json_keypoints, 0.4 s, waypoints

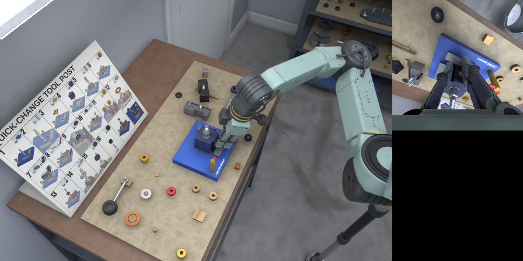R 621 -5 79, 24 2 -97, -48 87 -10, 20. Base. Camera 421 551 906, 28 -53 -80, -87 -48 1
{"arm": {"points": [592.3, -7.2, 195.1, 630.6, -22.4, 80.6, 611.1, 12.6, 76.5]}, "base": [0.0, 0.0, 0.000]}

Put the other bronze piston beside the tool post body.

{"arm": {"points": [577.7, -7.8, 195.3, 616.0, -22.9, 80.8, 596.5, 12.1, 76.8]}}
